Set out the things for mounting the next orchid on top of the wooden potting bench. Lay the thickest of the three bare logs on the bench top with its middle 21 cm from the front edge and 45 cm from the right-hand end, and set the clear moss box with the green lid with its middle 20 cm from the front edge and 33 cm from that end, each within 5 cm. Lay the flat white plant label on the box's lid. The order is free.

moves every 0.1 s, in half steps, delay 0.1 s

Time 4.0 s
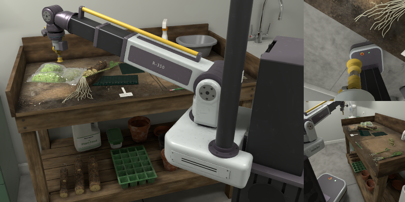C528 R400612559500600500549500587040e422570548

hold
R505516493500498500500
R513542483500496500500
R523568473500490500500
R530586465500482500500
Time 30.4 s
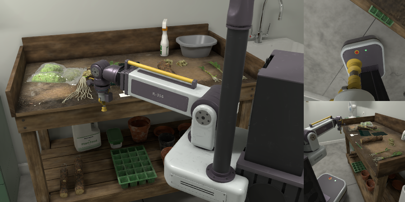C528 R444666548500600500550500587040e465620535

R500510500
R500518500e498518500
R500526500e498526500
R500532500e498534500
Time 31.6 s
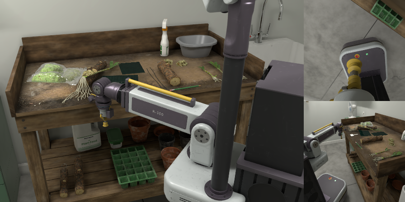C528 R443686548500600500550500587040e465639535

R500538500e498540500
R500544500e498544500
R500540500e498540500
R500536500e498536500
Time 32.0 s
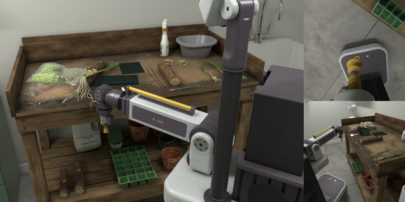C528 R444695548500600500550500587040e465648535

R500532500e498534500
R500538502e498538500
R500536500e498536500
R500532500e498532500
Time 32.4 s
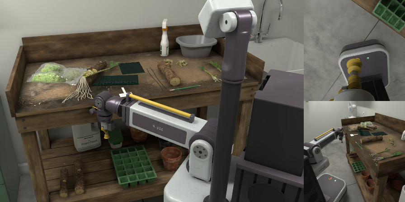C528 R444703548500600500550500587040e465656535

R500528500e498530500
R500532500e498534500
R500536500e498538500
R500542500e498542500
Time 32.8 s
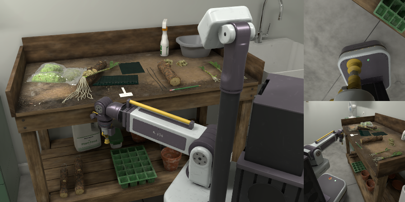C528 R443710548500600500550500587040e465662535

R500538500e498538500
R500536500e500536500
R500536500e500538500
R500540500e500542500
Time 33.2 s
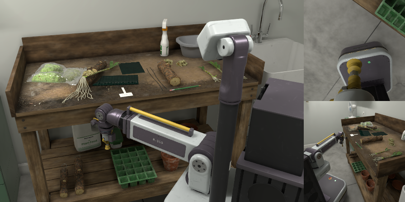C528 R443718548500600500550500587040e465671535

R500542500e498542500
R500538500e498538500
R500538500e500538500
R500540500e500540500
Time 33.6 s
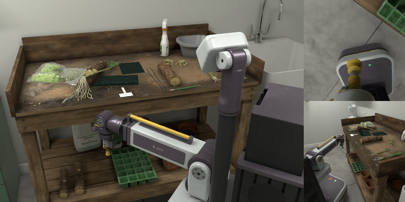C528 R443727548500600500550500587040e465680535

R500536500e500538500
R500540500e500542500
R500544500e500544500
R500542500e500542500
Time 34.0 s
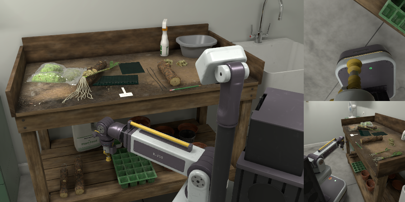C528 R443736548500600500550500587040e465688535

R500540500e500540500
R500542500e500542500
R500542500e500542500
R500536500e500538500
